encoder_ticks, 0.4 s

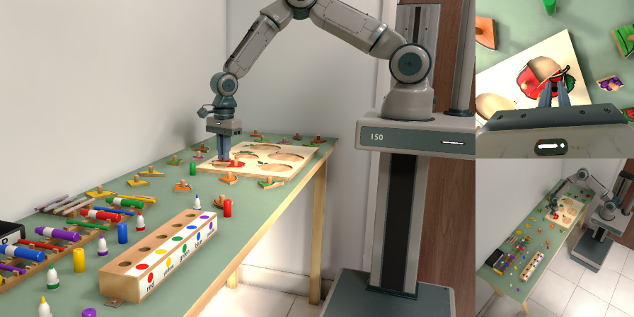R joints 89 56 27 94 -37 39 -26, 247 -518 35, 0 -1 -100, -29 -96 1, 11. Torso joints 535. Base. Camera 1512 69 369, -89 -38 -24, -39 92 1
3060,2682,2354,3119,1632,2488,1749,11,535,0,0,2048

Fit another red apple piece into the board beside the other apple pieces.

3059,2690,2350,3114,1630,2484,1749,0,535,0,0,2048
